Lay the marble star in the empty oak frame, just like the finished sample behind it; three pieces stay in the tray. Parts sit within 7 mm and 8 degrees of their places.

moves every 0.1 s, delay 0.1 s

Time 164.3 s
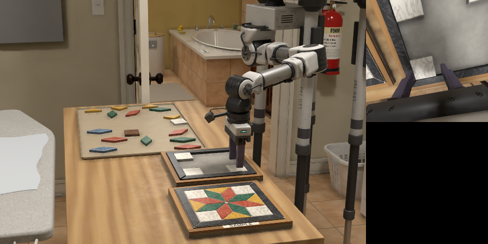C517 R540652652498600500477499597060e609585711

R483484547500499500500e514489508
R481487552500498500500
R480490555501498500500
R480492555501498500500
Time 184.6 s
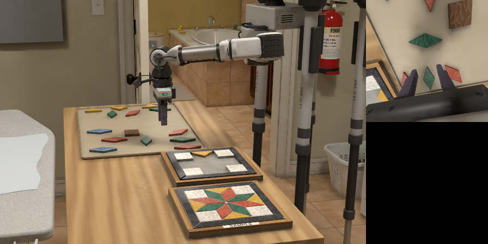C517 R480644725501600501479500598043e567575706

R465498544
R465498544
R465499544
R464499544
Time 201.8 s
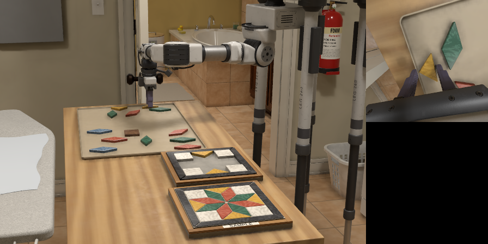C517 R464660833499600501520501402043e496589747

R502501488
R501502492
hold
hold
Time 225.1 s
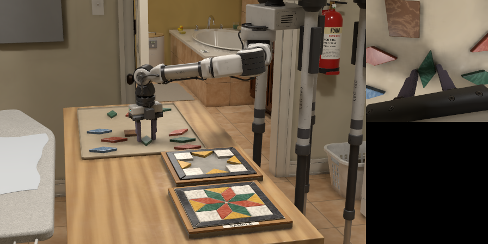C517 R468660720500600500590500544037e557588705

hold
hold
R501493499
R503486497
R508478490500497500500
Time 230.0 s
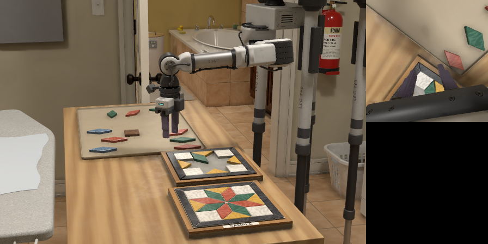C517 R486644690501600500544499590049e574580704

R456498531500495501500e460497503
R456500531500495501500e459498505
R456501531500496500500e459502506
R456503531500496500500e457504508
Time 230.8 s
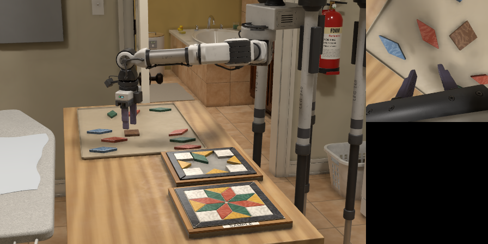C517 R451645715500600500531499595049e539581711

R471516521500497500500
R483514513500498501500
R492510506
R498506501
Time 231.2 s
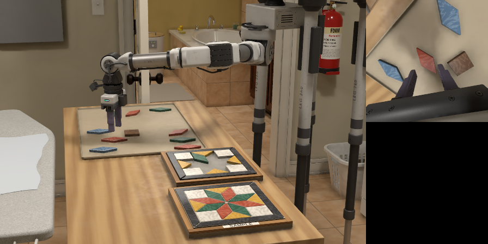C517 R440651723500600501527499596049e530585714

R499503500500499500500
hold
hold
hold
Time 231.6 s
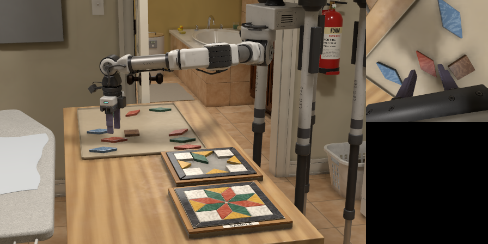C517 R440652723500600501526499596049e530585715

R501505500500501500500
R500511500
R500516500500501500500
R500516500
R501513500500501500500
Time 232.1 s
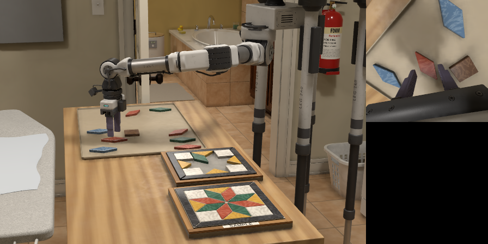C517 R440656723500600501528499596049e530588714

R501510500
R500505500
hold
hold
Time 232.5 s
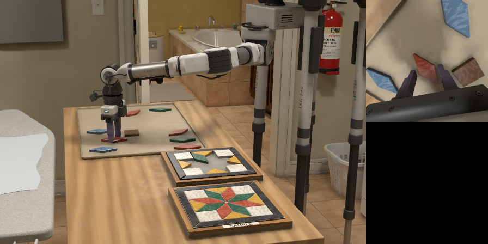C517 R440660723500600501528499596049e530589714

R500500500499500500482
hold
hold
hold
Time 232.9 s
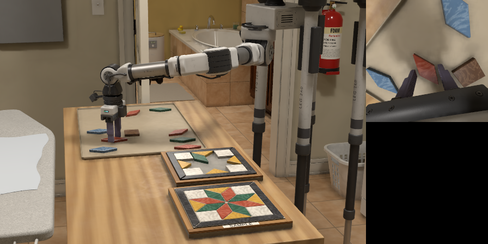C517 R440660723500600500528500596049e530589714

hold
hold
hold
R500500500500500500493
R500500500500500500504
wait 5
R501493499
R503486497
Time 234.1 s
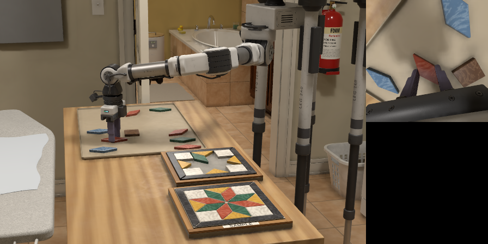C517 R440659723500600500528500596037e530588714

R510479490500501501500
R519476483501503500500
R529476474501504500500
R535480469500505500500
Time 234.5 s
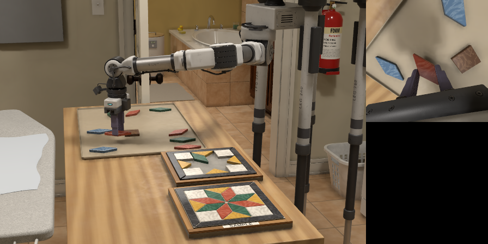C517 R447650717500600500532500595037e538584711

R540485465500505500500
R541489464500505499500
R541492464500504499500
R541494464500505500500
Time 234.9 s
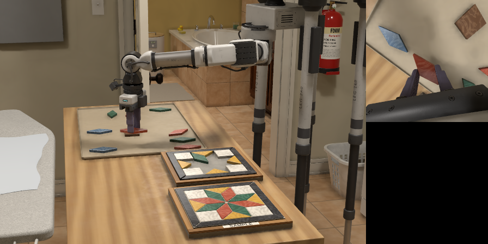C517 R461646704500600500537500593037e550581707

R541496463500505500500
R541498463500505500500
R541500464500504500500
R541502464500505500500
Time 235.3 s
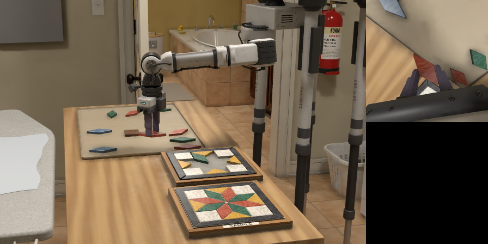C517 R478644689499600500544500590037e566580705

R541503463500505499500
R541505463500505499500
R541507464500504500500
R540510465500504500500
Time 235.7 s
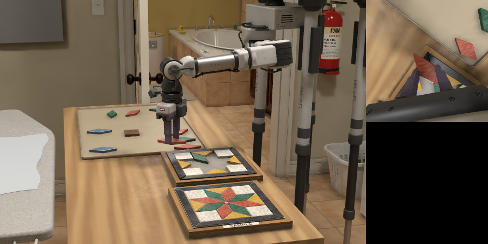C517 R497646672499600500550500586037e582582704

R535513469499504500500
R528515475499504500500
R517513485
R508510493500501500500
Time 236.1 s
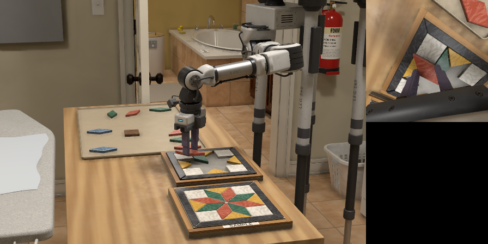C517 R508652662499600500554501584037e589585705

R502506498
hold
hold
hold
R500501500500501499500
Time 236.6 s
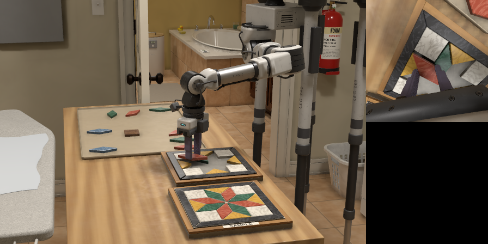C517 R509653662499600500555501584037e589586705

R499503500
R499506500
R500508500
R501506500
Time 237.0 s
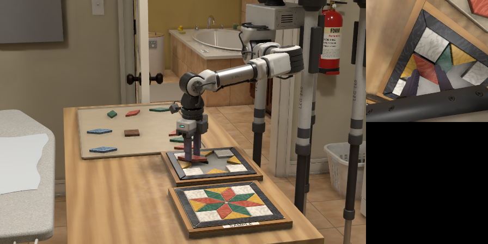C517 R509655662500600500555500583037e588587705

R500503500
R500501500
hold
hold
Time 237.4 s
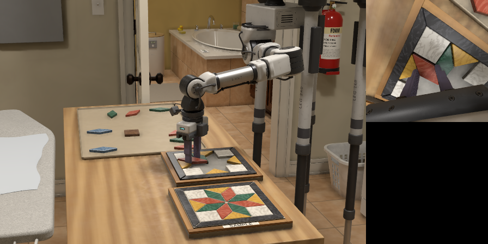C517 R509656662500600500555500583037e588587705

hold
R500500500500500500510
R500500500500500500507
hold
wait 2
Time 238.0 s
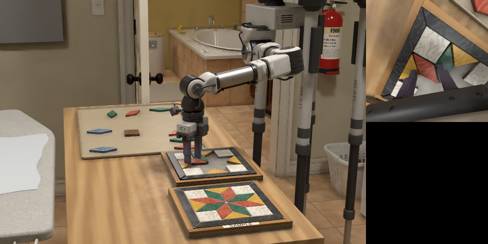C517 R509656662500600500555500583047e588587705

hold
R500496501
R499490503
R498482510500499500500
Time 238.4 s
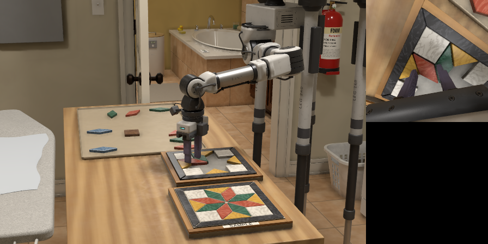C517 R509655662500600500555500583044e588587705

R497477520500497500500
R496476533500494500505
R494479546500493500500
R493485554500493500500
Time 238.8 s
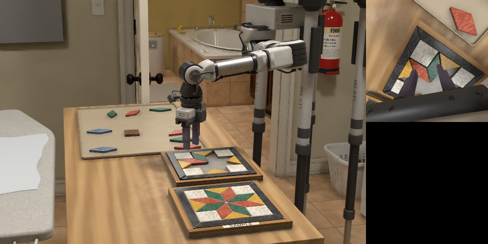C517 R507647672500600499551501586044e591582706

R493490556501492500500
R492495557501492501500
R492499558501492501500e501497501
R492504558501492500500e497498500
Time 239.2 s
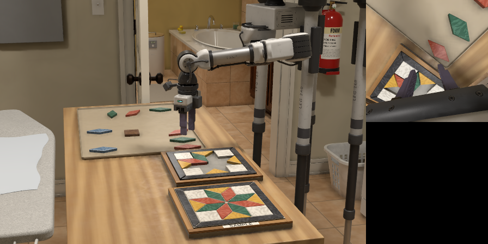C517 R504643694500600499541501591049e594576708

R492508557501492500500
R493513552501493500500
R495516543501494500500
R497517530501495500500
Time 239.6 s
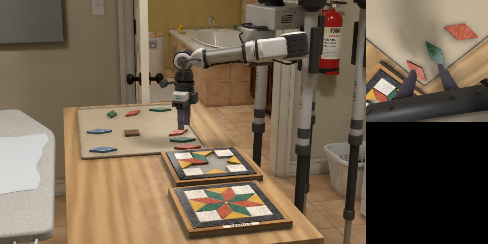C517 R501648718500600500531500595049e591575707

R498515516
R499510506500499500500
hold
hold
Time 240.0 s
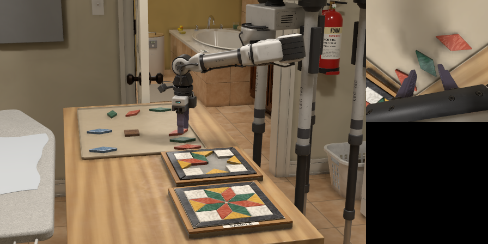C517 R501652722500600500528500596049e589577706

hold
R500506499
R500512500
R499516500500499500500
R499516500
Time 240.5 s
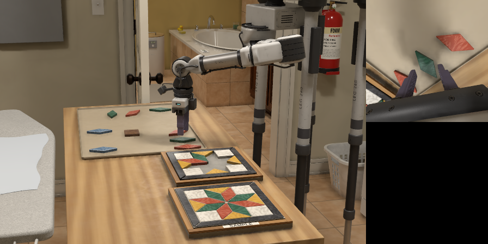C517 R501655722500600500528500596049e588579706

R500514499
R501510500
R500505500
hold
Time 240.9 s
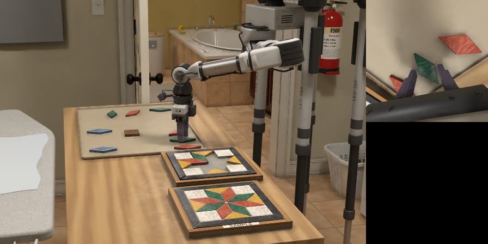C517 R501660722500600500527500596049e588581705

hold
R500500500500500500482
hold
hold
hold
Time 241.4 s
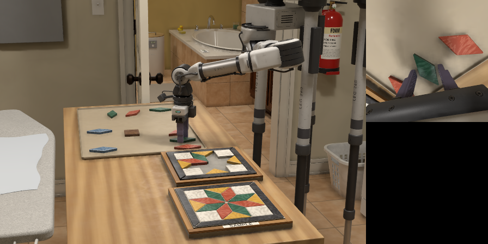C517 R501660722500600500527500596038e588581705

hold
hold
R500500500500500500493
R500500500500500500504
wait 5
R500493499
R501486496
R502478486500497500500
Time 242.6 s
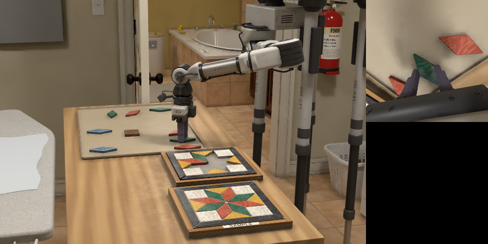C517 R501659722500600500527500596037e588580706

R504474476500494500500
R506474462500491500500
R507478453500490500500
R508484447500489500500
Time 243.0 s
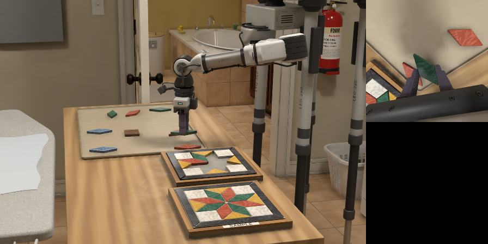C517 R503649711500600500518500598037e593576707

R508489445500489500500
R509494444500490500500
R509497444500490500500
R508500444499489500500
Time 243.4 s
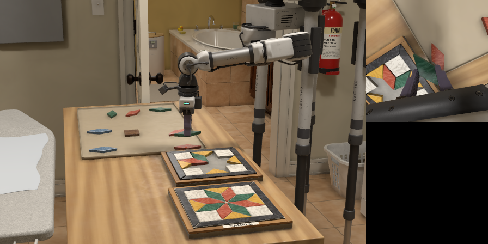C517 R506645688500600501504499600037e594576708

R508503444499489500500
R509507444499490500500
R508510446500490500500
R507514453499491500500
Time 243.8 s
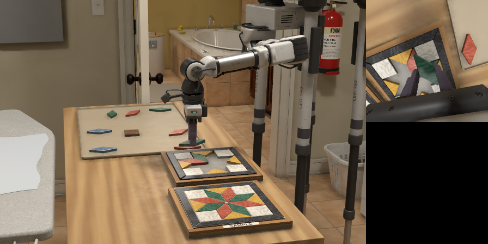C517 R509646666499600501489499599037e590580706

R505517462499492500500
R503515477499494500500
R501512489
hold
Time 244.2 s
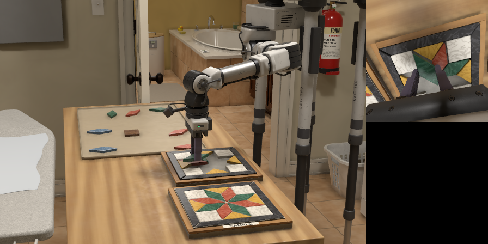C517 R511651653499600501479499598037e586584705

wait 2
R500500500
hold
R500501500
R499503500500499500500
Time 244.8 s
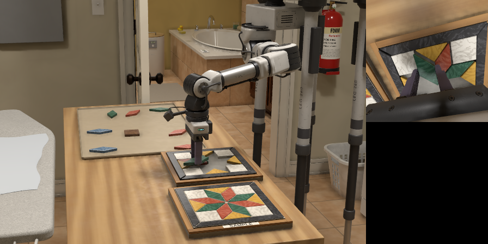C517 R511653652499600500479500598037e585585704

R499506500
R499508500
R500507501
R500504501
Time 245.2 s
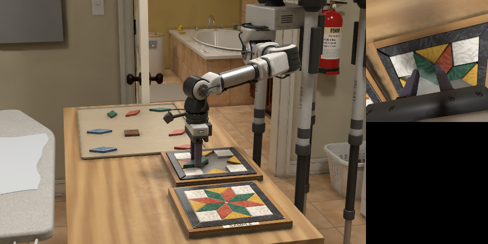C517 R511655652499600500478500597037e585586704

R500502500
hold
hold
hold
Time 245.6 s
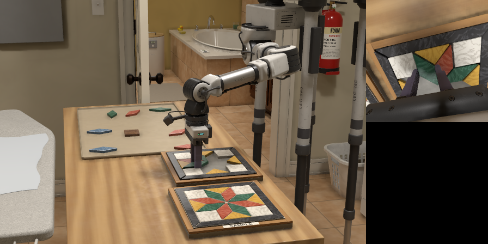C517 R511656652499600500478500597037e585587704

hold
R500500500500500500510
R500500500500500500507
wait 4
R499497502
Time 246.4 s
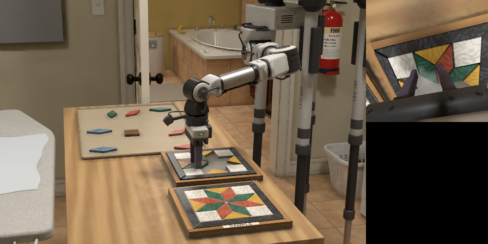C517 R511656652499600500478500597044e585587704

R498491505
R495486513
R491484523500498500500
R486484535500497500505
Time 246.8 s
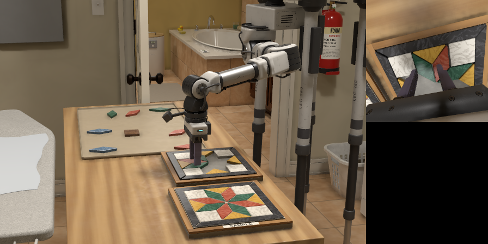C517 R510653656499600500478500597044e586583705

R482485544500497500500
R479488550500497500500
R479490552501496500500
R479492552501496500500e496491501
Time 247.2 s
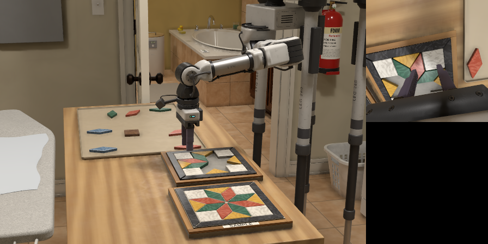C517 R502647674499600500473500596049e587577706

R479493552501497500500e492493500
R478495553500497500500e488493500
R478495553500497500500
R479496552501496500500
